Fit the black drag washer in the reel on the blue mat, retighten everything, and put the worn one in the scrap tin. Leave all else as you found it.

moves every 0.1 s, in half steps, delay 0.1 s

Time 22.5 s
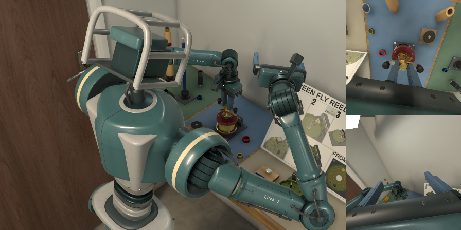C541 R569699535509507599598514490110e583757443 L543805609500600500442500581022e468745613

L502500500502410500500
L502502500502390502500
L500502500502390502500
L500502502502388502500
L500502502502386502500
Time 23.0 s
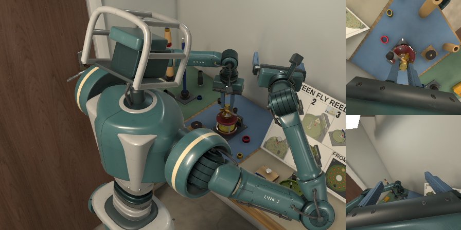C541 R569699535509507599598514490110e583757443 L544805609500600500402500519022e468748613

L500502502502386502500
L500502500502388502500
L498502500502386502500
L498502500502386502500
L498502500502388502500
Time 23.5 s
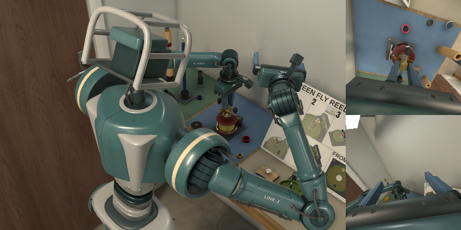C541 R569699535509507599598514490110e583757443 L544805609500600500434500425022e468750612

L498502500500386502500
L498502500500386502500
L498502500502388502500e500520492
L498502498502388502500
L498502498502388502500
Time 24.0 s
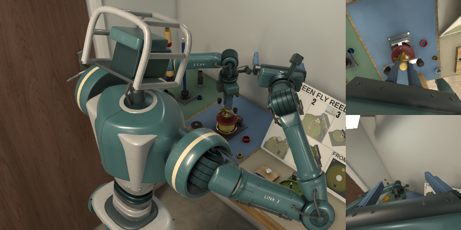C541 R569699535509507599598514490110e583757443 L544805610500600500533500405022e469754611

L498502498502386502500
L498502498502388502500
L498502498500388502500
L498502498500388502500
L498502496500386502500
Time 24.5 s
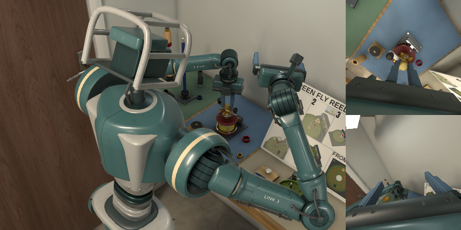C541 R569699535509507599598514490110e583757443 L544804610501600500598499480022e468758609

L500502496500388502500
L500502496500388504500
L500502496500396502500
L500502498500434502500
hold
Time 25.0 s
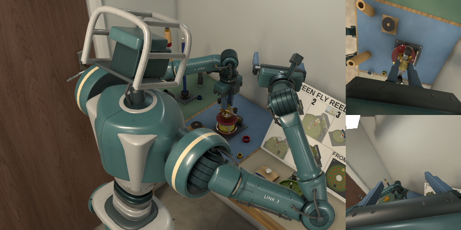C541 R569699535509507599598514490110e583757443 L543804610500600500567500574022e469762607

hold
hold
L500502498498500500510
L500502498498500500508
hold
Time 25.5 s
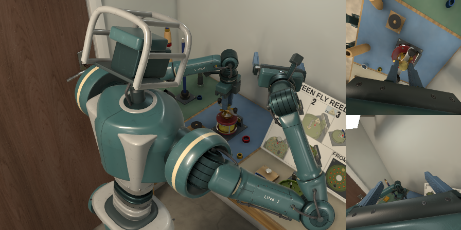C541 R569699535509507599598514490110e583757443 L543805610500600500559500581029e469762607

L502498500500502500500
L502498500500526500500
L500500500500570500500
L500500500500602498500e498490506
L500498500498612498500
